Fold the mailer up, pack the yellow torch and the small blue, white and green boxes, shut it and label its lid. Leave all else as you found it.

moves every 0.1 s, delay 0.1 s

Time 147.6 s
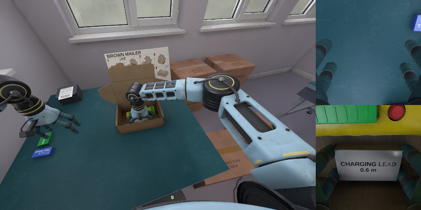C548 R476630334500600500598500522079t519453631i519548631m481547631r481452631e547556311 L398603306500600500402500479093t519555631i519445632m481445632r481555631e373556234 E491547

R501464500t500495500i500504500m500504500r500495500
R501454499t500492500i500507500m500507500r500492500
R501461499t500494500i500505500r500495500
R501476498t500497500m500503500
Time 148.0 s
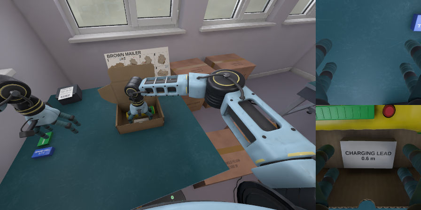C548 R476621334499600500598501521090t519447631i519553631m481552631r481447631e549551311 L398603306500600500402500479093t519555631i519445632m481445632r481555631e373556234 E491547

Rm500501500
hold
hold
hold
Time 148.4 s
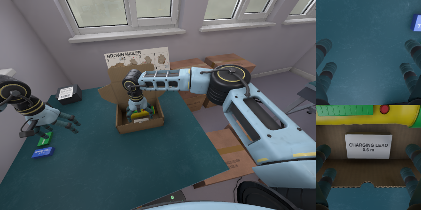C548 R476615334500600500598500522095t519444631i519556631m481555631r481444631e549549311 L398603306500600500402500479093t519555631i519445632m481445632r481555631e373556234 E491547

R504481500500502500500t500512500i500488500m500489500r500511500
R510463500501507501500
R525452502503520504500t500512500i500489500m500489500r500511500
R542454503504534507500t500512500i500489500m500489500r500511500e552473496
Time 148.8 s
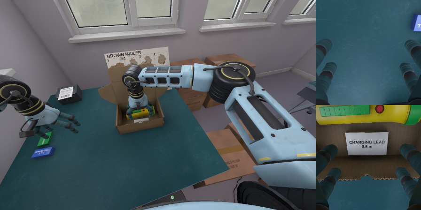C548 R478609334499600501598501518076t519455631i519547631m481547631r481453631e550547311 L398603306500600500402500479093t519555631i519445632m481445632r481555631e373556234 E491547

R556458504506545510500t500512500i500489500m500489500r500511500e567473491
R564461504506552511500t500512500i500489500m500489500r500511500
R566462504506555511500t500505500i500489500m500488500r500511500
R567462504506556511500t500505500i500495500m500495500r500505500
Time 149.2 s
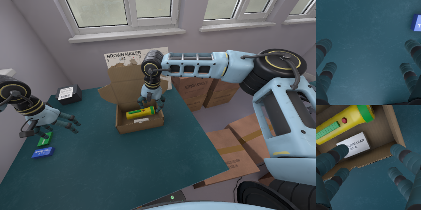C548 R494595336491599510595512471050t519469631i519535631m481535631r481465632e569538308 L398603306500600500402500479093t519555631i519445632m481445632r481555631e372556234 E491547

R566463504506556511500i500495500m500495500r500505500
R567463504507556512500t500504499i500496499m500496499r500504499
R567463504507556512500t500508498i500488497m500488497r500512497
R563465504506553511500t500501500i500499500m500499500r500502500e544495465
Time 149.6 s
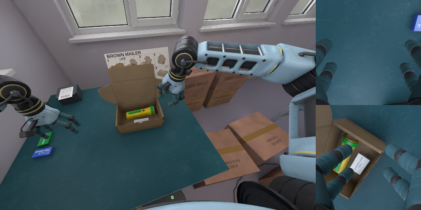C548 R517582338488596527552529420036t519474630i519526631m481526631r481473631e595534296 L398603306500600500402500479093t519555631i519445632m481445632r481555631e372556234 E491547

R546475503504539508500t500498501
R526486501502523504500i500504501m500504501
hold
Rr500499500
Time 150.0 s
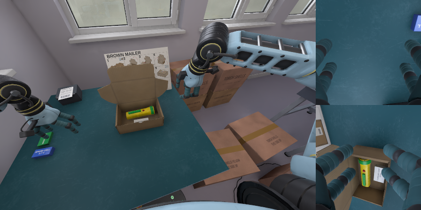C548 R528576340491594534521535409038t519473631i519527631m481527631r481473631e602533290 L397603306500600500402500479093t519555631i519445632m481445632r481555631e372556234 E491547

hold
hold
B501496501
B502487505
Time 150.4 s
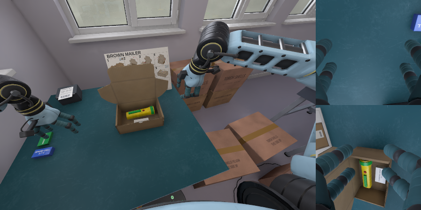C548 R529575339492594534520534408039t519473631i519528631m481527631r481472631e602533290 L398603306500600500402500479093t519555631i519445632m481445632r481555631e372556234 E491547

R502500500 B503480510
B503481509
hold
hold
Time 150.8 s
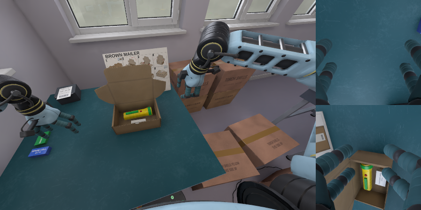C548 R529576340492594533520534408039t519473631i519528631m481527631r481472631e601533289 L397602306499600500402499479093t519555631i519445632m481445632r481555631e371556234 E491547

hold
hold
hold
hold
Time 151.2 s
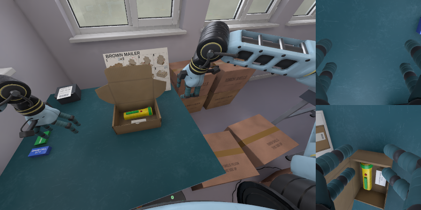C548 R529575340493594534520534408039t519473631i519528631m481527631r481472631e603533290 L398603306500600500402500479093t519555631i519445632m481445632r481555631e373556234 E491547

hold
hold
hold
L476502488
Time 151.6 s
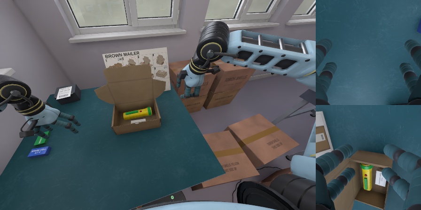C548 R529575340492594533520534408039t519473631i519528631m481527631r481472631e602533290 L398603306500600500402500479093t519555631i519445632m481445632r481555631e372556234 E491547

L452505478500501500500
L432507469
L424507465500501500500
L423507464
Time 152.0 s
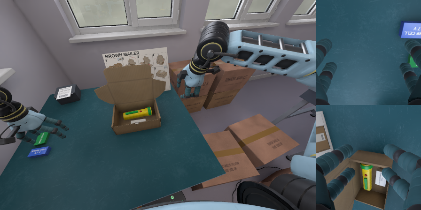C548 R529575339492594534520534408039t519473631i519528631m481527631r481472631e602533290 L380605299501600500402501479093t519555631i519445632m481445631r481555631e372555223 E491547

L426507466500501501500
L447505474
L470502485
hold
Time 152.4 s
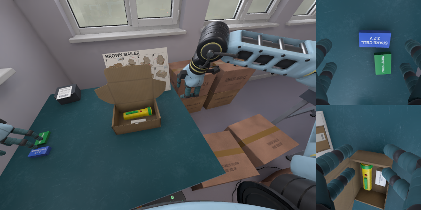C548 R529575340492594534520534408039t519473631i519528631m481527631r481472631e603533290 L362607291501600500402501480093t519555631i519445632m481445631r481555631e373553215 E491547

L498499498
hold
hold
E508500
E531499
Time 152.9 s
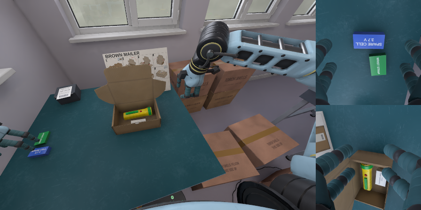C548 R529575340492594533520534408039t519473631i519528631m481527631r481472631e602533290 L360607290500600500402500480093t519555631i519445632m481445631r481555631e373553214 E491547

E565498
E598497
E621496
E626496
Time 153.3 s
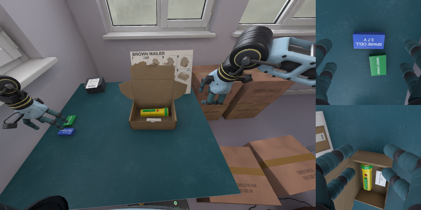C547 R557576328502594534495534406039t519473631i519528631m481527631r481472631e615533260 L381607325500600500400500507093t519555631i519445632m481445631r481555631e373553248 E506547

E613497
E583498
hold
hold
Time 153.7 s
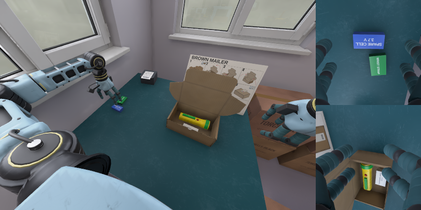C547 R594576293516594530455534418039t519473631i519528631m481527631r481472631e617533207 L434607366500600500413500550093t519555631i519445632m481445631r481555631e394554301 E532546

hold
hold
hold
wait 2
L502519504
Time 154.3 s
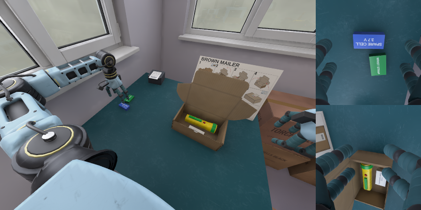C547 R597576288518594529451534420039t519473631i519528631m481527631r481472631e615533201 L441607369500600500416500554093t519555631i519445632m481445631r481555631e397554306 E535546

L505539508
L506554510500499500500
L505557508
L503550505
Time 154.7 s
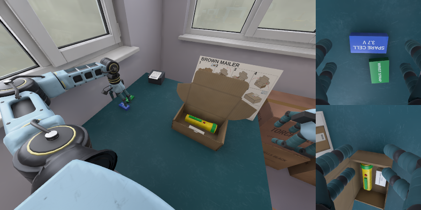C547 R597576288518594529451534420039t519473631i519528631m481527631r481472631e615533201 L442619372500600500415500553093t519555631i519445632m481445631r481555631e399555308 E535546

L501541501
L500526500
L500514499
hold
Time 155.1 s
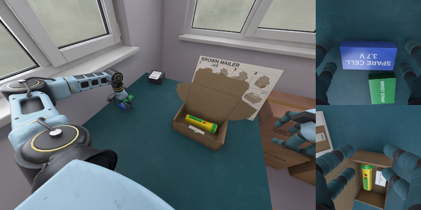C547 R597576288518594529451534420039t519473631i519528631m481527631r481472631e615533201 L442632373500600500415500553093t519555631i519445632m481445631r481555631e401557311 E535546

hold
hold
hold
Lt500488500i500511500m500511500r500489500
L500498499
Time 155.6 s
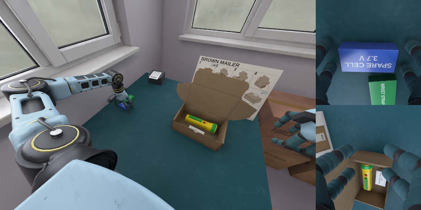C547 R597576288518594529451534420039t519473631i519528631m481527631r481472631e615533201 L442632373500600500415500553093t519554631i519445632m481445632r481554631e401557311 E535546

Lt500489500i500510500m500510500r500489500
L500499499t500489500i500510500m500510500r500490500
Lt500495500i500511500m500511500r500490500
Lt500498500i500503500m500503500r500498500
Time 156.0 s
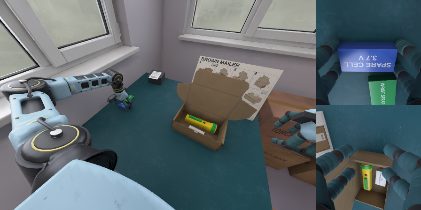C547 R597576288518594529451534420039t519473631i519528631m481527631r481472631e615533201 L442632373500600500415500553069t519541631i519456632m481456632r481542632e401557311 E535546

Lt500493499i500511499m500511499r500491499
Lt500487498i500519498m500519498r500483498
Lt500486499i500521498m500521498r500481498
Lt500487499m500520498
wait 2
L500486499
L500472498
L501453498
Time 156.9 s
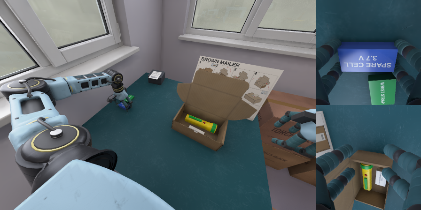C547 R597576288518594529451534420039t519473631i519528631m481527631r481472631e615533201 L442631373500600500415500553067t519540631i519458631m481458631r481540631e401557311 E535546

L505442496
L519444492
L535453486
L554468479
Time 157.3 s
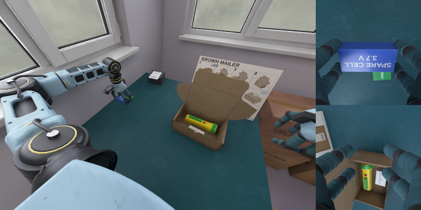C547 R597576288518594529451534420039t519473631i519528631m481527631r481472631e615533202 L445614372500600501415500553067t519540631i519458631m481458631r481540631e400555309 E535546

L568480473
L577487469e527506529
L580490468e533505532
L581490467e540505534
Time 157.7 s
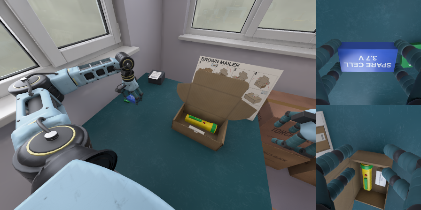C547 R597576288518594529451534420039t519473631i519528631m481527631r481472631e615533201 L466608364500600501415499553067t519540631i519458631m481458631r481540631e405557315 E535546

L581491467e547503535
L581491467e554503534
L581490467e560502532
L581490467
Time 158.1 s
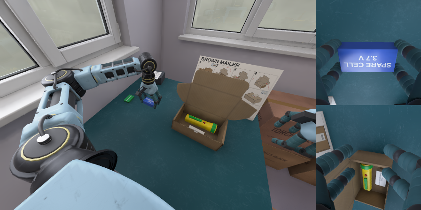C547 R597576288518594529451534420039t519473631i519528631m481527631r481472631e615533201 L492605354499600500415499553067t519540631i519458631m481458631r481540631e418557326 E535546

L581491467
L580493465
L579496463
L576501459
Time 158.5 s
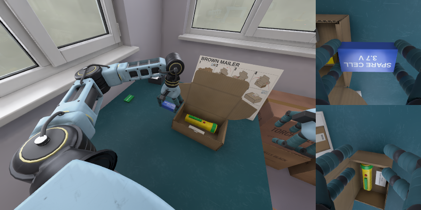C547 R597575288518594529451534420039t519473631i519528631m481527631r481472631e615533201 L517602343499600500415499553067t519540631i519458631m481458631r481540631e439558334 E535546

L574506456
L573510453
L568512454
L549509466
